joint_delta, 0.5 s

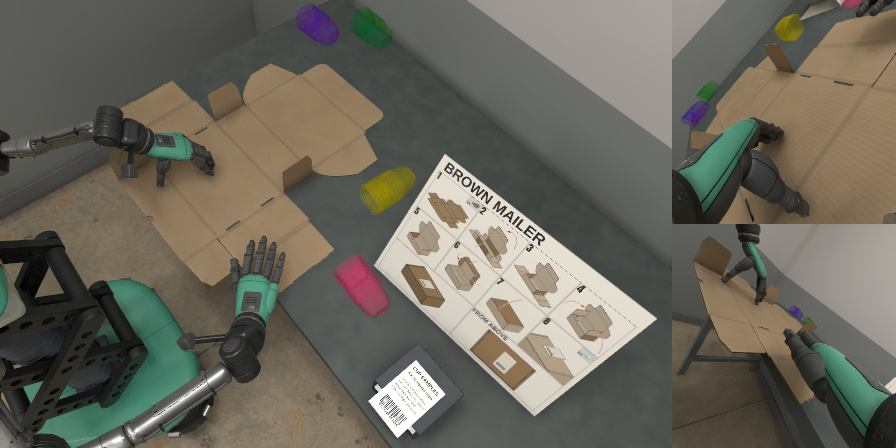R joints -14 40 13 103 96 -55 -68, 422 -302 823, 27 31 -91, 61 68 41, 30, tips 55 104 74, 27 143 96, 4 153 102, -17 143 101, -40 123 85. L joints 19 15 -36 113 8 -81 22, 449 28 839, -2 0 -100, -95 32 2, 96, tips 16 12 123, 21 -105 124, 4 -106 125, -13 -107 121, -28 -102 104. Torso joints 279. Base. Camera 304 -692 1794, 32 37 -87, 78 -62 2

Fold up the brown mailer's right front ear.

R306390628550559481352501t500500500i500500500m500499500r499503496l500501499 L506495500482511490495500t500500500i500500500m502502501r500500500l499496498 B500500500
